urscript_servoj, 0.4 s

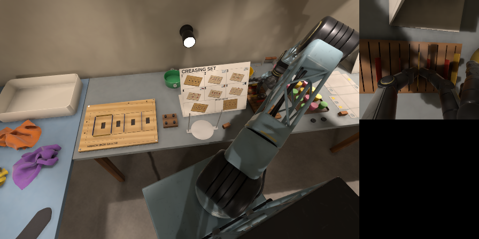R joints 67 62 13 75 -4 48 -43, 498 -650 43, 9 16 -98, 97 -26 5, 0, tips 0 -12 175, 30 116 164, 0 8 177, -30 118 162. Torso joints 583. Base. Head -25 56. Camera 4 173 922, 50 -23 -83, -42 -91 0
servoj([1.1710, 1.0897, 0.2332, 1.3139, -0.0638, 0.8401, -0.7534])
rq_move(255)
set_thumb([0.000, -0.012, 0.175])
set_index([0.030, 0.116, 0.164])
set_middle([0.000, 0.008, 0.177])
set_ring([-0.030, 0.118, 0.162])
set_torso([0.583])
set_base([0.000, 0.000, 0.0000])
set_head([-0.4371, 0.9827])

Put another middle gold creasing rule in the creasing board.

servoj([1.1756, 1.0554, 0.2378, 1.3246, -0.0585, 0.8631, -0.7541])
set_thumb([0.000, -0.008, 0.174])
set_index([0.030, 0.106, 0.171])
set_middle([0.000, 0.002, 0.175])
set_ring([-0.030, 0.106, 0.171])
set_base([0.000, 0.000, -0.0004])
